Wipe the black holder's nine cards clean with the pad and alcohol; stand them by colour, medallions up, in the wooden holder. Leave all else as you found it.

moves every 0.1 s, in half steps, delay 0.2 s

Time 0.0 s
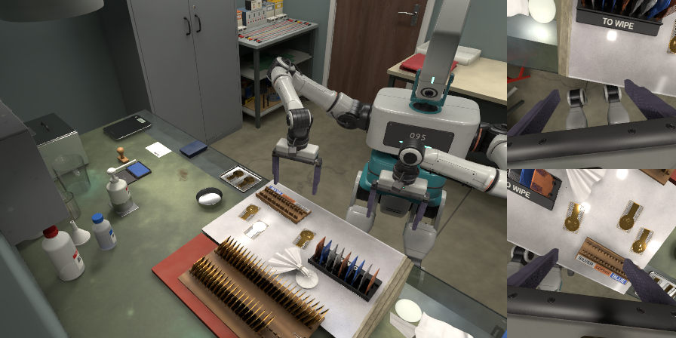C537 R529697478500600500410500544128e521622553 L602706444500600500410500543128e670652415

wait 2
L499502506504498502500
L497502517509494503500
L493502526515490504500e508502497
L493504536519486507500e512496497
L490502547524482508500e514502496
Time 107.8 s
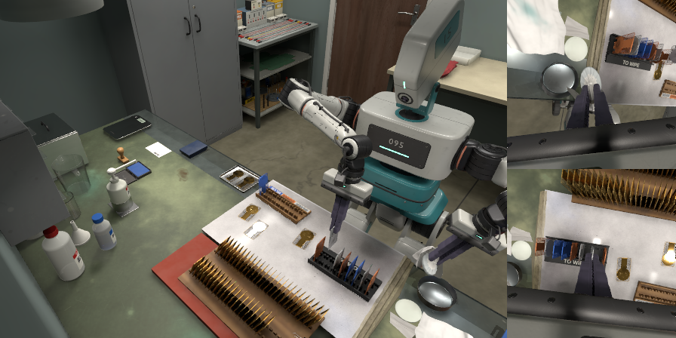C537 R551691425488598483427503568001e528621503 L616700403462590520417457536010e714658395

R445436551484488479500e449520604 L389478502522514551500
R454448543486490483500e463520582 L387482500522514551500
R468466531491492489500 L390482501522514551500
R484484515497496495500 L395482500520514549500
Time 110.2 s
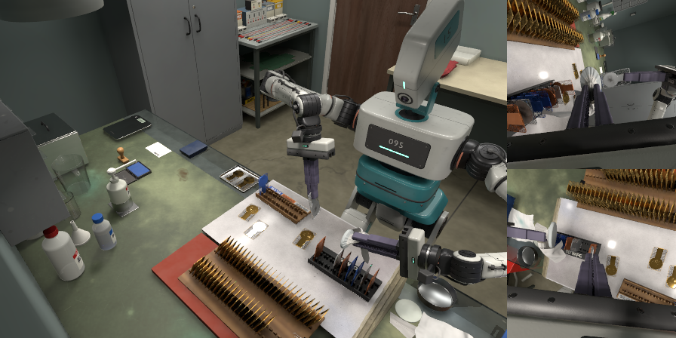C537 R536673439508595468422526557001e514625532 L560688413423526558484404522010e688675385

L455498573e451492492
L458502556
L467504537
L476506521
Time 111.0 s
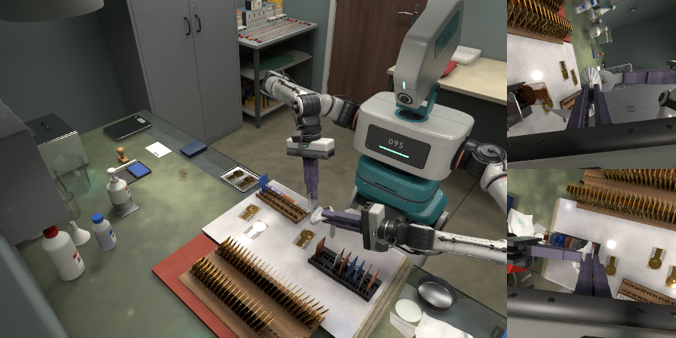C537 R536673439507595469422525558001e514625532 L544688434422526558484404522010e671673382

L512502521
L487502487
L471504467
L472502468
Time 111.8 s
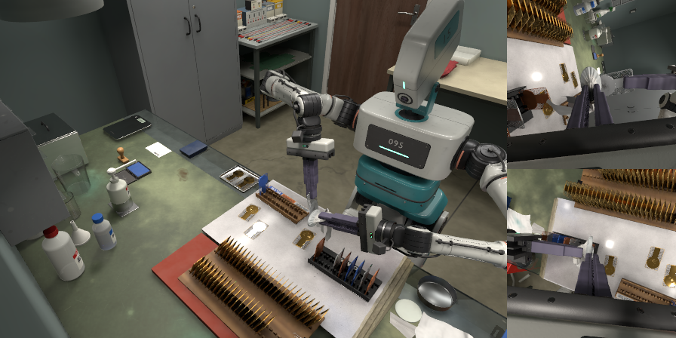C537 R536673439506595470422524558001e514624531 L543688433422526557484404522010e669674383

L504502514
L482502483
L470502465500500500500
L473502467
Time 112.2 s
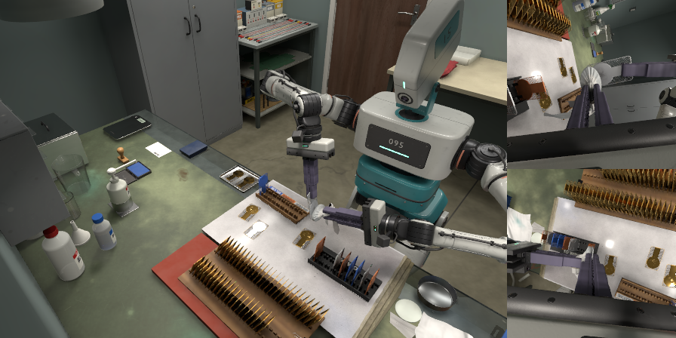C537 R535673439506595469422524558001e514624531 L546688438422526558485404522010e672673382

L492502496
L514502524
L527502540e515480497
L524502539
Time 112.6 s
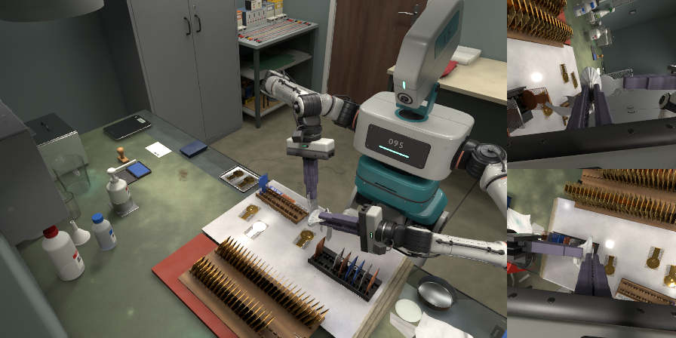C537 R536673439506595470422524558001e514624531 L543688433422525557485404522010e669675383

L503502512
L487502484
L497498471
L521494467
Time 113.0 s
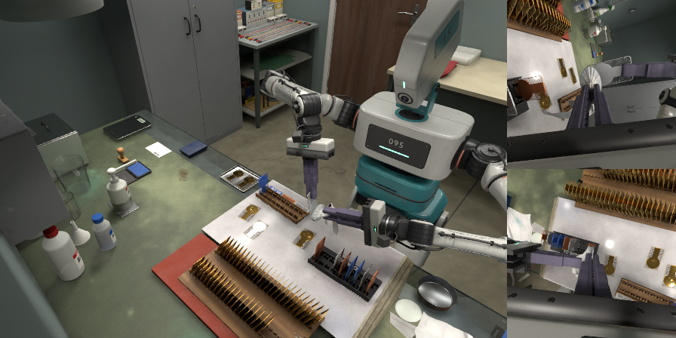C537 R535673439506595469422524558001e514624531 L546688438422525557485404522010e672672382

L543492452
L552494437
R500500500499500498500 L551498425
L546502421e543498507
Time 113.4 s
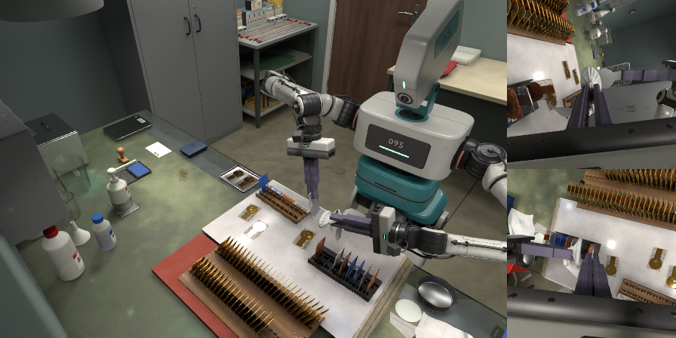C537 R536673439507595468422525557001e514625531 L551687428422526557484404522010e677674383

L545504422
L543504424
L536504438
L526504456
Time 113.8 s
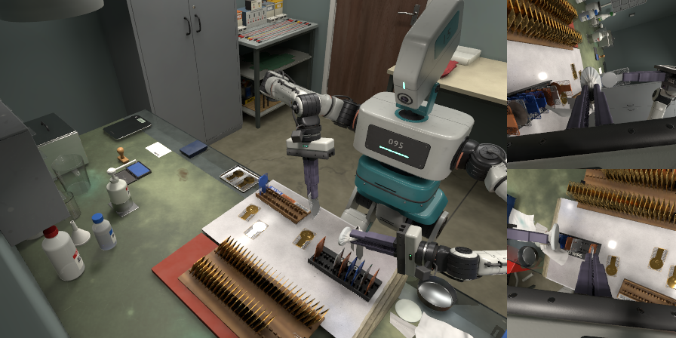C537 R536673439508594468422526557001e513625532 L562687411422526557484404522010e688675385

L513502477
hold
hold
hold
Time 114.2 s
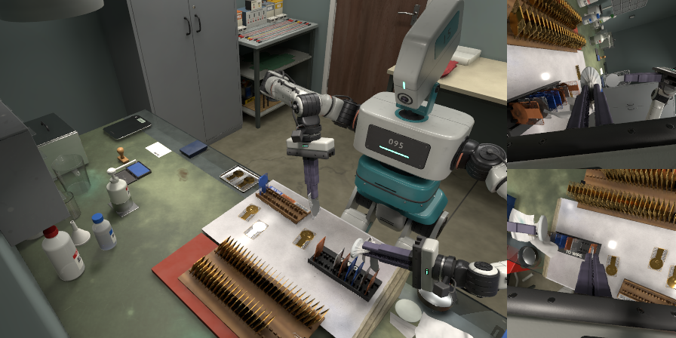C537 R536673439508594468422526557001e513625532 L567688403422526557485404522010e691675386

hold
hold
hold
hold
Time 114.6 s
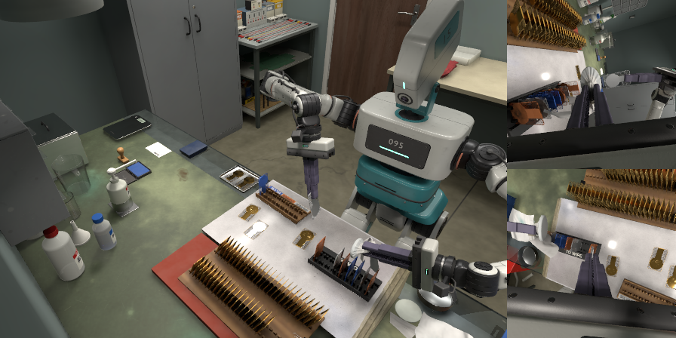C537 R536673439508594468422526557001e513625532 L567688403422526557484404522010e691675386

hold
hold
hold
hold
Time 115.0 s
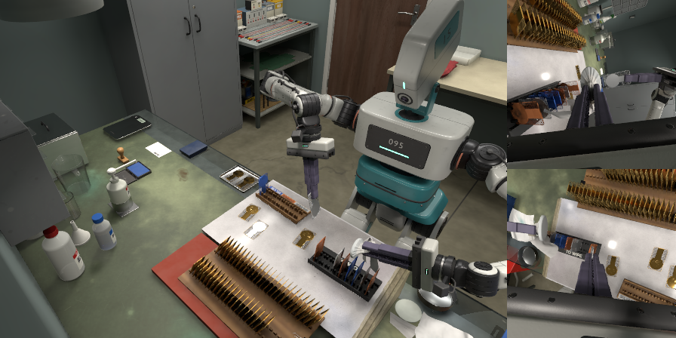C537 R536673439508594468422526557001e513625532 L567688403422526557484404522010e691675386

hold
R512514489503502505500 L513496487493500490500
R527532475508506509500 L529490471485500481500
R542548462513510516500 L548484454478500471500
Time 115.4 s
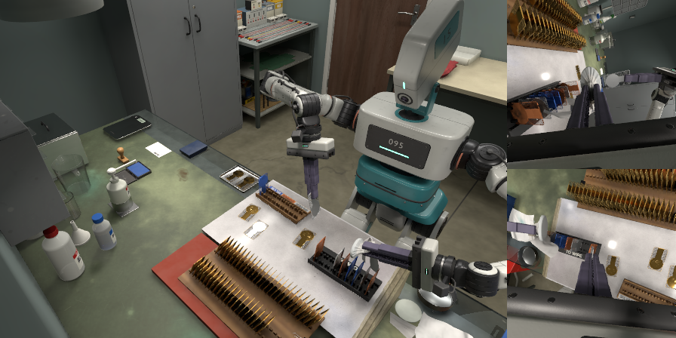C537 R536673439508594468422526558001e513625532 L567688403422527557483404522010e691675386

R550560452515512519500e543476406 L557480445474502464500
R553568450515512519500e554480397 L551482450476500468500
R548572456514510517500e556494403 L536488464482500476500
R533582471512508514500e538514424 L519494482491500487500
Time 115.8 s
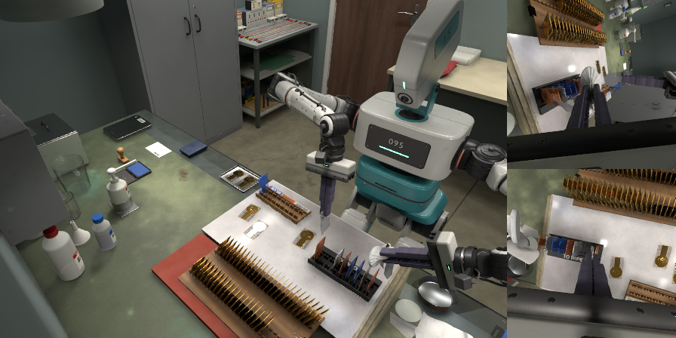C537 R546685430494597478425510565001e520621517 L577684393431552551463415538010e692666385

R518590483508504509500e520528446 L506496494
R506588494e505530468
R502576499501500502500 L498500501
R499558503
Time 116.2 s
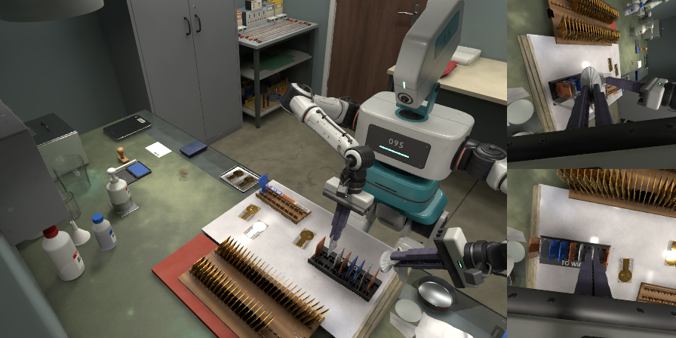C537 R552703424484598487428497569001e529623499 L581683389436561547456421543010e691662385

R500540500
R500528500
R501518502
R500508500
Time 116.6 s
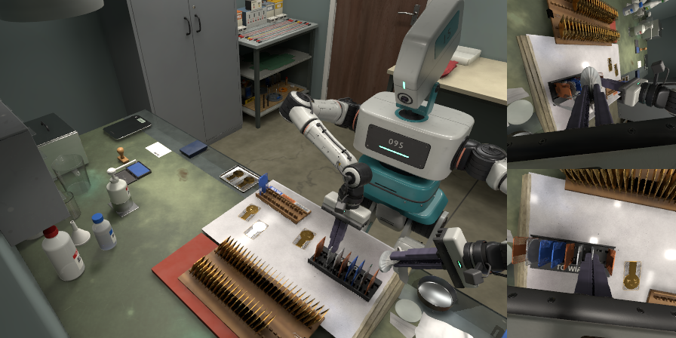C537 R552715424483598487428497569001e528629496 L581683389436561547456421543010e691662385

hold
hold
R500500500
hold
